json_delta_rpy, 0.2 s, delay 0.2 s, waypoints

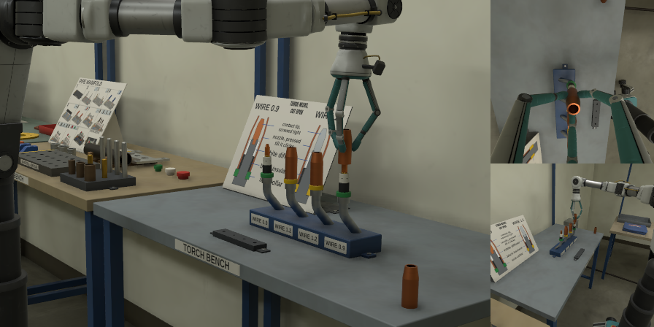R 541 -533 233, -4 2 -100, -77 64 4, 21, tips 0 -16 198, 15 9 199, -15 9 199. Base. Camera -818 -1569 482, 70 69 -17, 70 -71 1

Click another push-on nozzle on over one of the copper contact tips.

{"arm": {"position": {"x": 0.2, "y": 0.4, "z": -15.1}, "rotation": {"roll": -1.2, "pitch": -2.3, "yaw": 0.0}, "grip": 0.16, "thumb": {"thumb_x": 0.0, "thumb_y": 26.2, "thumb_z": -10.1}, "index": {"index_x": -36.6, "index_y": -23.2, "index_z": -19.9}, "middle": {"middle_x": 37.0, "middle_y": -20.0, "middle_z": -19.0}}, "base": {"forward": -0.2, "left": -0.4, "turn_left": 0.0}}
